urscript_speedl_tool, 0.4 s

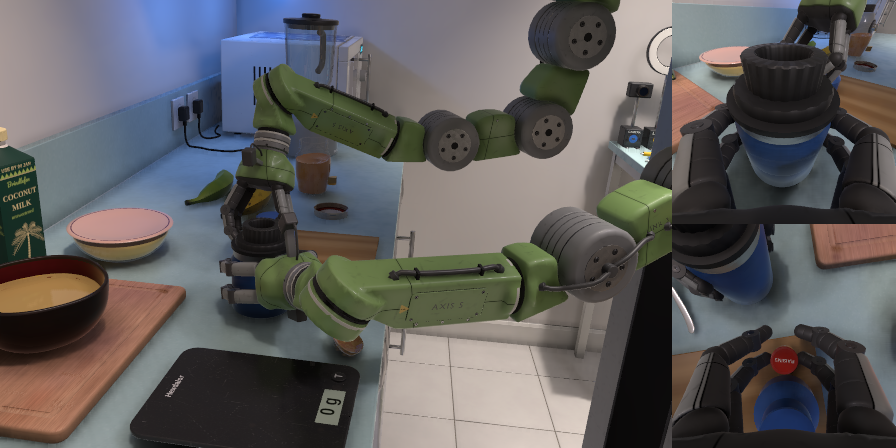R -118 385 957, -13 89 -44, -96 0 27, 24, tips 18 -20 146, 18 19 146, -18 23 147, -18 -23 147. L -93 386 842, -45 28 85, 88 1 47, 72, tips 19 44 146, 18 -45 147, -18 -48 147, -18 46 146. Base. Camera 437, 1 34 94, 100 -4 0

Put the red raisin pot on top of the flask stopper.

speedl(in_tool([0.000, 0.000, 0.000, 0.00, 0.00, 0.00]), a=5) # right
rq_move(255) # right
set_thumb([0.003, 0.012, -0.006]) # right
set_index([0.000, -0.016, -0.007]) # right
set_middle([0.000, -0.020, -0.009]) # right
set_ring([0.000, 0.019, -0.009]) # right
speedl(in_tool([0.000, 0.000, 0.000, 0.00, 0.00, 0.00]), a=5) # left
rq_move(138) # left
set_thumb([0.000, 0.000, 0.000]) # left
set_index([0.000, 0.000, 0.000]) # left
set_middle([0.000, 0.000, 0.000]) # left
set_ring([0.000, 0.000, 0.000]) # left
set_base([0.000, 0.000, 0.000])
